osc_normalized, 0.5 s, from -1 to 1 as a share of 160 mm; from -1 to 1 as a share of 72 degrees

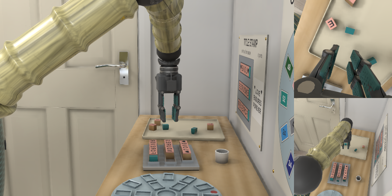R 735 -26 873, 0 -1 -100, 94 -33 0, 30. Camera 148 -1005 1150, 45 87 -18, 89 -46 -1

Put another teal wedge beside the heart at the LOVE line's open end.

[0.071, 0.202, -0.075, -0.002, 0.007, 0.012, 0.46]
